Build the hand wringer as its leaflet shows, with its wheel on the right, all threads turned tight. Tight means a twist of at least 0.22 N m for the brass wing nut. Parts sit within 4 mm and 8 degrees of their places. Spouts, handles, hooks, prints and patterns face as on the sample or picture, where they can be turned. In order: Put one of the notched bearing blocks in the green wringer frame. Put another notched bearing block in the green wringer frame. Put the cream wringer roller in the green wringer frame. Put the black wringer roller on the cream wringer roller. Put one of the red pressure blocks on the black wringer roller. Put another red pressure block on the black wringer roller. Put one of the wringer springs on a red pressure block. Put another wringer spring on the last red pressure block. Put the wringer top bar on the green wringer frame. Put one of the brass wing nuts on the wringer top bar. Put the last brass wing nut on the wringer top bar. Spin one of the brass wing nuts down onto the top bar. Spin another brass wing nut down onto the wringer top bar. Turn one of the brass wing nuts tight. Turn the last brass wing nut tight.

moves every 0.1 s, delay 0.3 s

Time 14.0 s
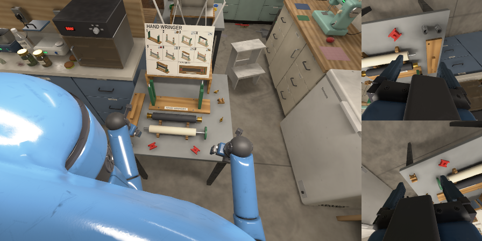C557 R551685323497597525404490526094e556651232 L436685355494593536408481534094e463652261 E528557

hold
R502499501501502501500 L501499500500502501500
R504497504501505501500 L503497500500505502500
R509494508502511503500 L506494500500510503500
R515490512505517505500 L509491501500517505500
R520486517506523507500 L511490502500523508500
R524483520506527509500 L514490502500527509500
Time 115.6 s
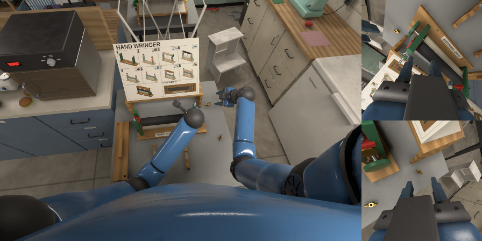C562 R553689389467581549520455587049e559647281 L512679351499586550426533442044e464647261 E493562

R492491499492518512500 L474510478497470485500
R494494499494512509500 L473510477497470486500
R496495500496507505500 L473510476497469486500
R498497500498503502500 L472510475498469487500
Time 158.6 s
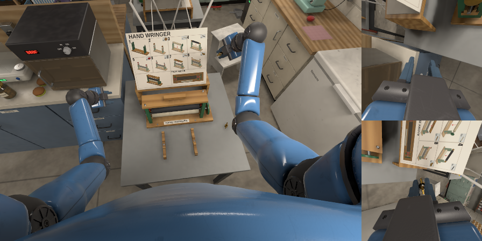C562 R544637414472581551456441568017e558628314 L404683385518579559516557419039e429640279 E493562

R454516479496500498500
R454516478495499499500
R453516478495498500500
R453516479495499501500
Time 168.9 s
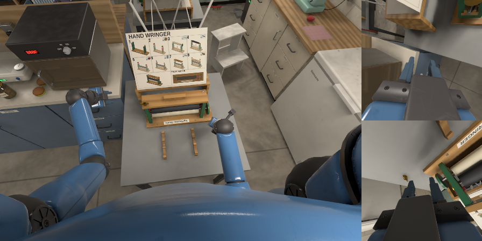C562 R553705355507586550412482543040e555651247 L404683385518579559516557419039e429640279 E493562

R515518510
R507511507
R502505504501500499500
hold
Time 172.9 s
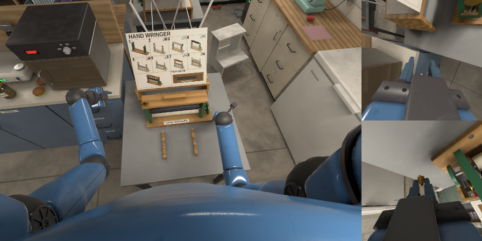C562 R560705366522585549412495548017e554651258 L404683385518579559516557419039e429640279 E493562

R468456506499511502500
R469458513499512501500
R470463521499513499500
R475473533498513496500
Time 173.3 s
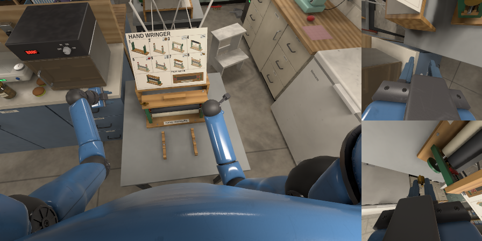C562 R545685366525586545422491561017e552650264 L404683385518579559516557419039e429640278 E493562

R480483542498512495500
R486492543498511495500
R491499537499509495500
R496505523500505497500
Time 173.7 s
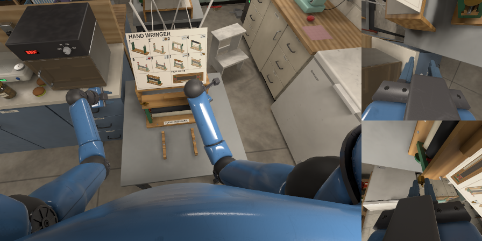C562 R532670375535586537435494576017e542645284 L404683385518579559516557419039e429640279 E493562

R499509509500501499500
R501507501
hold
hold
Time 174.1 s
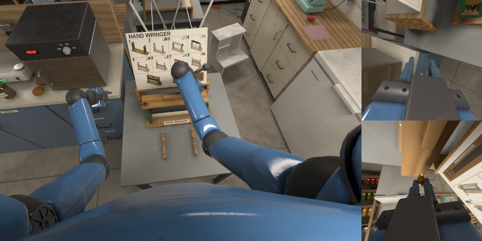C562 R528670390546584530446500584017e533634301 L405683385518579559516557419039e429640278 E493562

hold
hold
hold
hold
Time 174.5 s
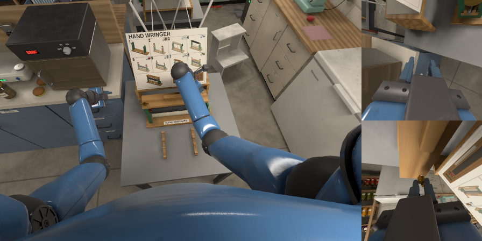C562 R528671391546584530445500584017e533635302 L404683385518579559516557419039e429640279 E493562

R502500500
R503500501
R504500502
R504500503
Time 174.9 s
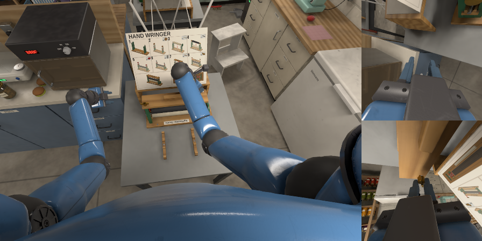C562 R528671391546584530445500584017e533635301 L404683385518579559516557419039e429640278 E493562

R504501503
R504501502
R504500502
R504500502
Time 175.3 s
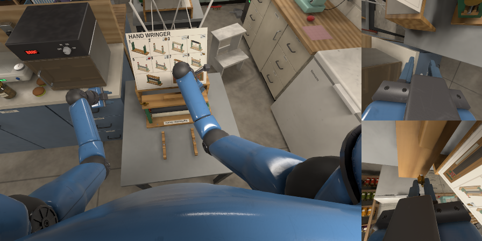C562 R529671392546584530445500584017e534634302 L404683385518579559516557419039e429640278 E493562

R504500503
R504500503
R504500502
R504501502
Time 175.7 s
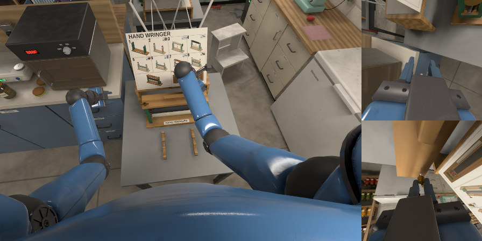C562 R531672393546584530445500584017e534634302 L404683385518579559516557419039e429640278 E493562

R504501502
R504501502
R503502501
R501504501
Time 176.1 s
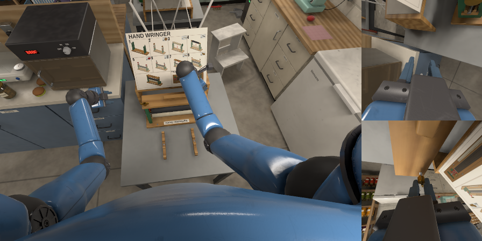C562 R533672394546584530445500584017e535634303 L404683385518579559516557419039e429640278 E493562

R500505500
R500504500
R500505500
R500504500
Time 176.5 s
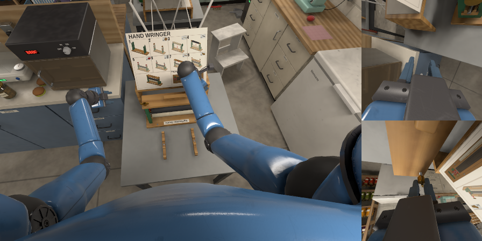C562 R534674395546584530445500584017e536634303 L404683385518579559516557419039e429640278 E493562

R500503500
R500504500
hold
R500500501
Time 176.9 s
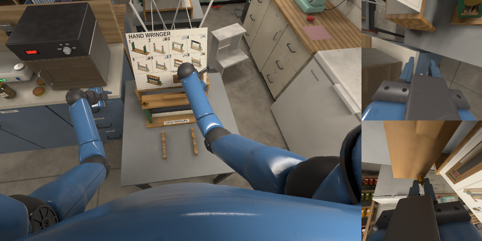C562 R534675395546584530445500584017e536634304 L404683385518579559516557419039e429640279 E493562

hold
hold
hold
hold
hold
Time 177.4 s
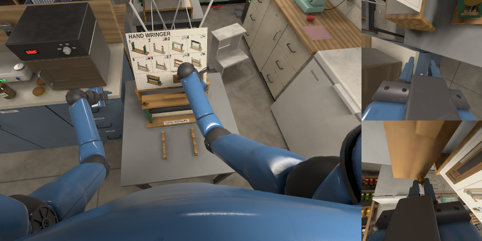C562 R534675395546584530445500584017e536634304 L404683385518579559516557419039e429640279 E493562

R501501500500508500500
R501501499500516500500
R501501499500519500500
R501501499500519500500
R501501499500519500500
R501501499500518500500
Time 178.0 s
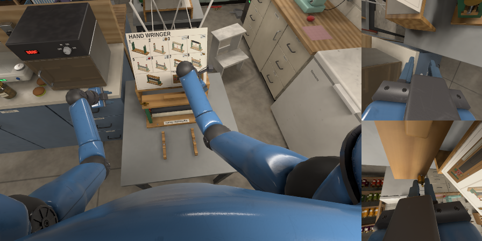C562 R534675395550584522459500591017e534630309 L404683385518579559516557419039e429640279 E493562

R500501500500511500500
R500501500
hold
hold
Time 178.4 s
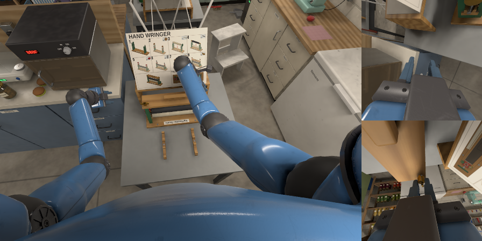C562 R534675394554584509483500599017e531624315 L404683385518579559516557419039e429640279 E493562

R500501500500500500529
hold
hold
hold
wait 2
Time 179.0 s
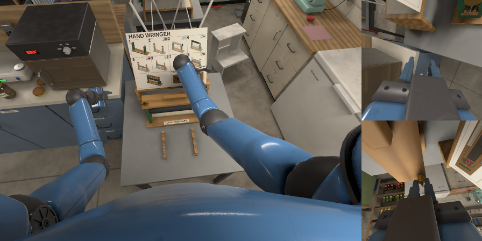C562 R534675394554584507486500599017e531623315 L404683385518579559516557419039e429640279 E493562

hold
hold
hold
hold
R500500500500500503500 L505499498498500501506
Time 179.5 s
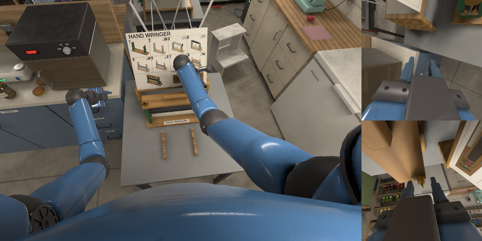C562 R534675394554584508486500599046e531623315 L404683385518579559516557419039e429640278 E493562

R500501500499500506500 L511497496496500501500
R500502500498500511500 L522494494493499502500
R499502499498500517500 L532493491489499504500
R498502499497500522500 L541490489487499505500
R498502499497499524500 L546488487485499505500
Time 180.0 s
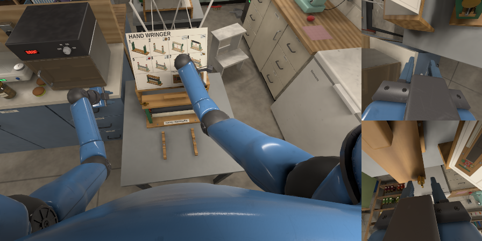C562 R534675394551586507486500599046e532624315 L407682384517581557515555418039e430641278 E493562

R498501500497500523500 L548487486485499504500
R498501500497500519500 L548485486485499504500
R498499500498500513500 L547485486484499504500
R498499499499500508500 L545484486483500504500
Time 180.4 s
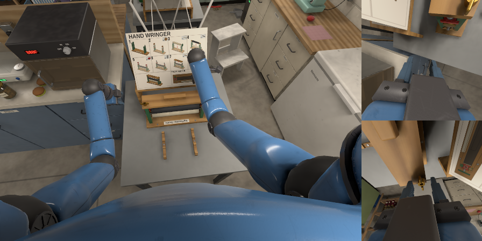C562 R533676394522597503486500599046e539626315 L424678379510591540514539409045e437641280 E493562

R499499500500500504500 L539484487483500504500
L532488490484499503500
L521502494489499502500
L511516496494500501500
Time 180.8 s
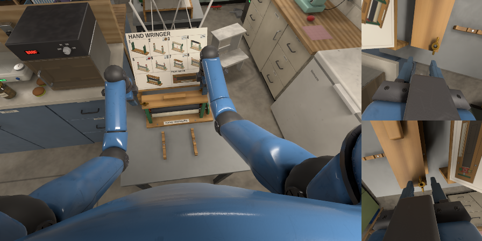C562 R532677394501600500486500599046e544626316 L444672373504598518513517402045e445638287 E493562

R499500499 L504519498497500500500
L500514499
L499507500
L500502500
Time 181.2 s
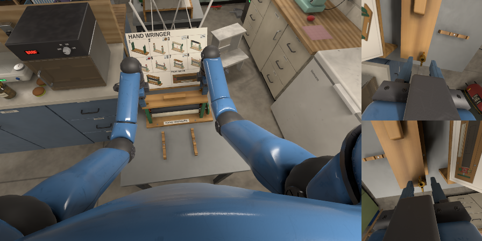C562 R532677394500600500486500599046e545626315 L454674370500600500514500401045e450634293 E493562

hold
hold
hold
R489499504 L489500503
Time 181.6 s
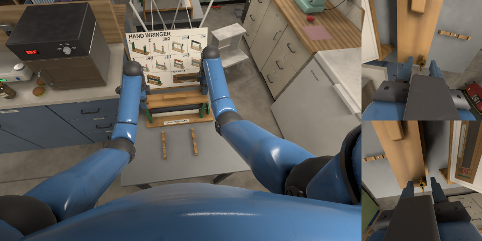C562 R532677394500600500486500599046e545626315 L455676370500600500514500401045e451634292 E493562

R478499508 L479500507
R478498511 L479499511
R484497513 L484498514
R493498515 L493498516
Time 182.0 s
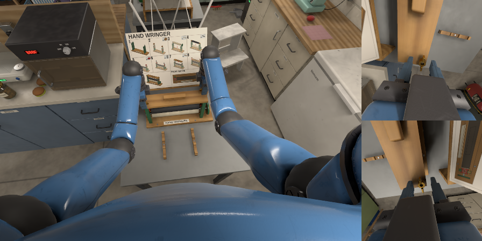C562 R530677395500600500486500599046e544626316 L453676371500600500514500401045e449634293 E493562

R502499517 L502499517
R512499516 L511499516
R519500514 L518499514
R523500509 L523500509
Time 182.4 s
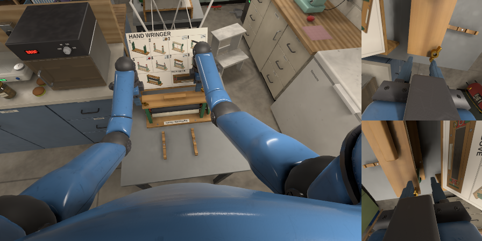C562 R524676401500600500486500599046e541617324 L446676377500600499514499401046e448629300 E493562

R525500504 L526500503500501500500
R525500497 L525499496
R521500490 L521499490
R513500485 L513500485
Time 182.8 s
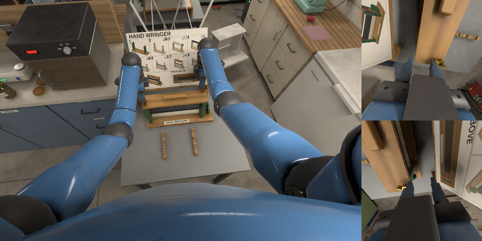C562 R532676406500600500486500599046e545613327 L454676382500600500513500401045e452625303 E493562

R505499482 L505500482
R496499482 L495500482
R488500483500501500500 L487500483
R481500487 L481500487
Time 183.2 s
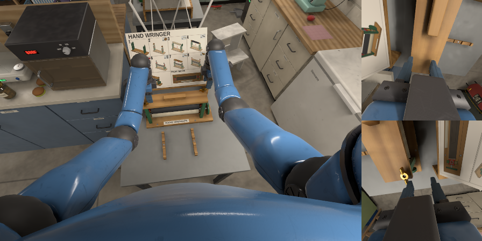C562 R538676403499600500486500599046e547619323 L461676379500600500513500401045e453628300 E493562

R476500492 L477500492500500500500
R473499498 L474500498
R474499504 L475500504
R481499511 L481500511
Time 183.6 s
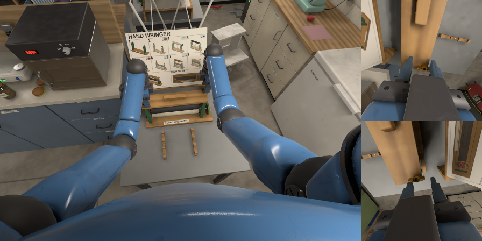C562 R533676396500600501487499599046e544625317 L456676372500600500513500401045e450634293 E493562

R489500515 L488500516
R499500517 L498499517
R506500517500500500500 L507499517
R515500515 L515499515
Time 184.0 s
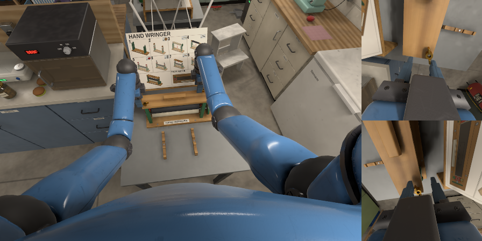C562 R524676399500600500487500599046e541620322 L447676375500600500513500401045e447631297 E493562

R521500512 L521500512
R524500506 L524500506
R526499500 L526499500
R523500493 L523499493
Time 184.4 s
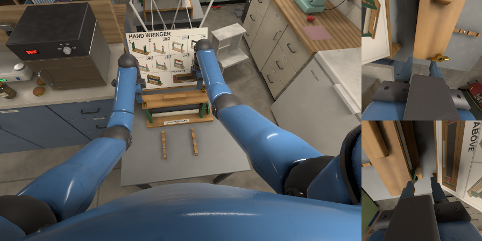C562 R527676404500600500487500599046e541614326 L449676381500600500513500401045e448627302 E493562

R518500488 L518500487
R509500483 L509500483500501500500
R500499482 L500499482
R491500483 L491499483
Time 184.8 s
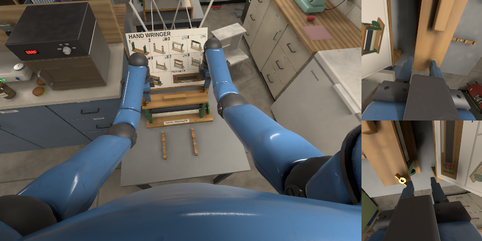C562 R536676405500600500487500599046e546616325 L459676381500600500513500401045e453626302 E493562

R484500485500501500500 L484500485
R478500489 L478500489
R475500494 L475500494
R474499501 L474500501
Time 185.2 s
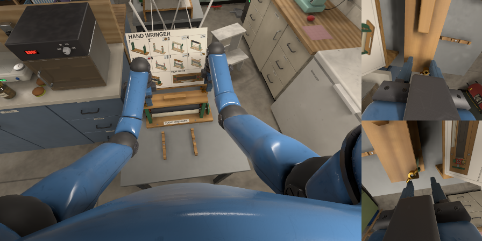C562 R537676398500600500487500599046e547623319 L460676374500600500512500401045e453632296 E493562

R476499508 L477500508
R484499514 L485500514
R493500516 L493500517
R503500517 L503500518
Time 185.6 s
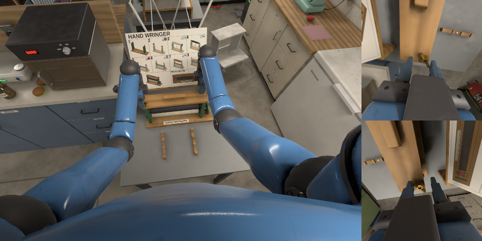C562 R528676396500600500488500599046e542624318 L450676372500600500512500401045e448633294 E493562

R511500517 L511500517
R519500514 L518499513
R523500509 L523499508
R525499502 L526500502
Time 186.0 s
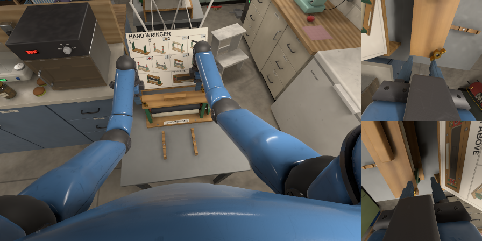C562 R524676402500600500488500599046e540617324 L447676379500600500512500401045e447629300 E493562

R525500496 L525499496
R521501490 L520499490
R514499485 L513500485
R504499482 L504500482500501499500
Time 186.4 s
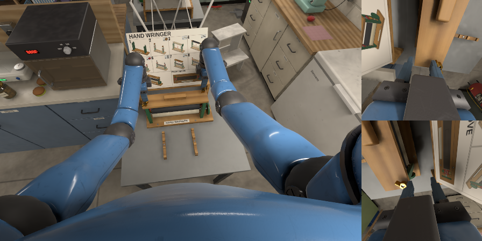C562 R533676406500600500488500599046e545614327 L456676382500600500512500401045e452626303 E493562

R495499482 L495500482
R487500484 L487500484
R481500487 L481500487
R476500492 L477500492
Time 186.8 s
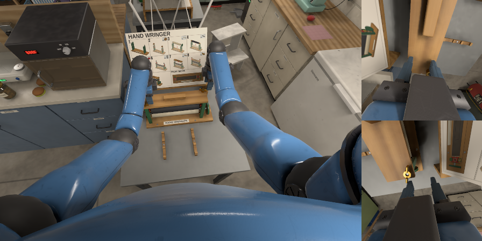C562 R539676401499600500488499599046e547621321 L461676377500600500511500401045e453630298 E493562

R474500498499501500500 L474500498
R475499505 L476500505
R480499511 L480500511
R489500515 L489500515
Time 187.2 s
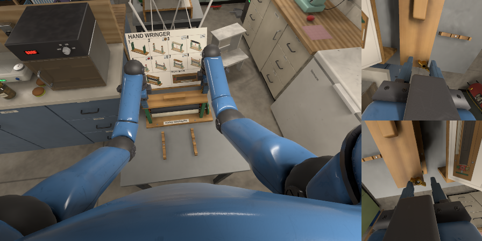C562 R530677396500600500488500599046e542624317 L453677372500600500511500401045e448634294 E493562

R498500517 L498499518
R507500517 L508499518
R515499516 L515499515
R521499511 L521500510
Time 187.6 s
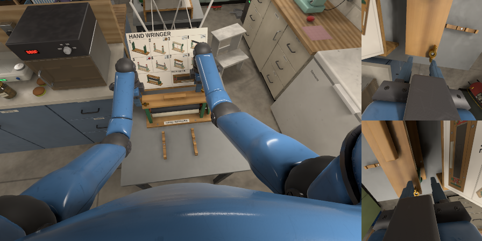C562 R524677400500600499489501599046e541617324 L447677377501600500511500401046e447630299 E493562

R525500506501500500500 L525500505
R526500499 L526499499
R523500492 L523499493
R517500487 L517500487
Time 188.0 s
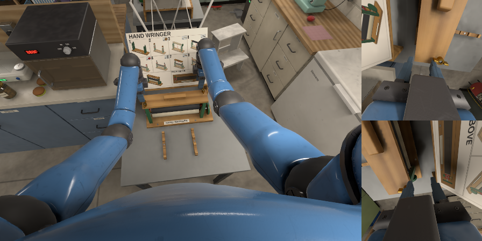C562 R530677406500600500489500599046e544613327 L453677382500600499511499401045e451626303 E493562

R509500483 L509500483500501500500
R499500482 L499500482
R491500483 L491500483
R484499487 L483500487
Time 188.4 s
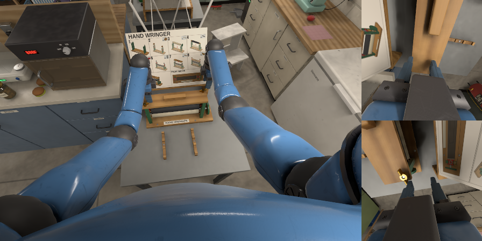C562 R538677403500600500489500599046e547618323 L461677380500600500511500401045e453628300 E493562

R480500490500499500500 L480500491500498500500
R485501491500493500500 L486501491500492500500
R493502491499488500500 L494502490500488500500
R499501494500491500500 L499501494500491500500
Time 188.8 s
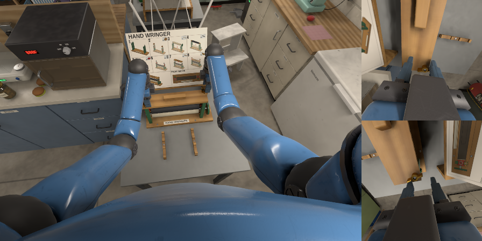C562 R536677397500600500489500599046e546624318 L458677373500600500510500400045e452633295 E493562

hold
hold
hold
hold
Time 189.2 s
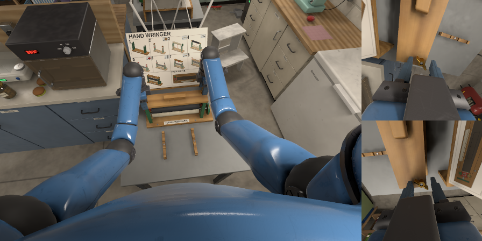C562 R532677394500600500477500597046e545627315 L455677370500600500523500403045e451635292 E493562

R499499500
hold
R499499500
R499499500
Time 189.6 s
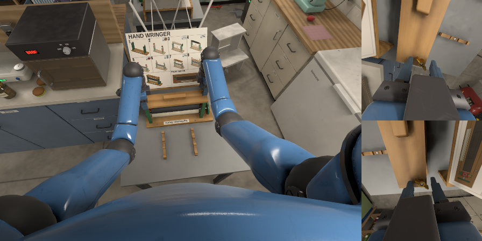C562 R532678394500600500477500597046e545627315 L454677370500600500523500403045e450635292 E493562

hold
hold
R500501500500500500478 L500501500500500500478
R500501499 L500501500
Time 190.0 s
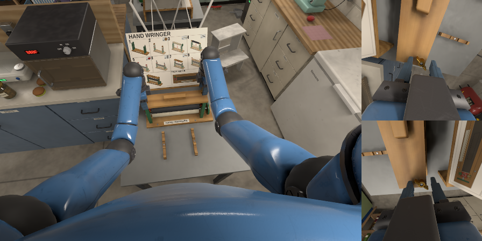C562 R532677394500600500477500597046e545627315 L455677370500600500523500403045e450635292 E493562

R501501499 L500501500
R501501499 L500501500
R500501500 L501501500
R500501500500501500500 L500502500500502500500
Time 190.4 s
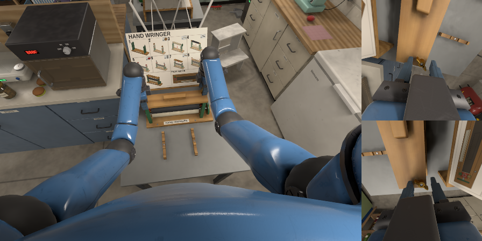C562 R532678394500600500477500597046e545627315 L455678370500600500523500403045e450635292 E493562

R500501500500508500500 L500501500500508500500
R500500500500515500500 L500500500500515500500
R500500500500518500500 L500500500500519500500
R500500500500519500500 L500500500500519500500
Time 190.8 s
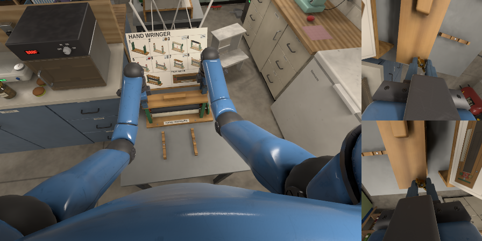C562 R532678394500600500477500597024e545627315 L455678370500600500522500402023e450635292 E493562

R500500500500518500500 L500500500500518500500
R500500500500517500500 L500500500500517500500
R500500500500516500500 L500500500500516500500
R500500500500516500500 L500500500500516500500
